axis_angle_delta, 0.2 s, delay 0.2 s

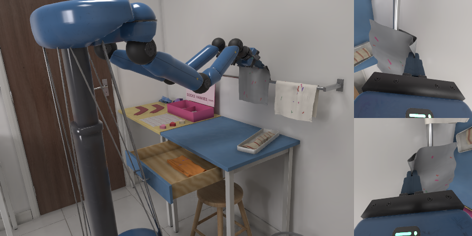R 852 -79 1215, 83 1 -56, -56 -1 -83, 2. L 851 60 1216, 82 0 -58, 58 0 82, 2. Base. Camera -370 -1231 1431, 48 83 -29, 85 -51 -7

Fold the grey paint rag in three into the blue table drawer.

right position: 0.0 0.0 3.3; gripper: 0.4
left position: 0.0 0.0 3.2; gripper: 0.4
base: 0.0 0.0 0.0
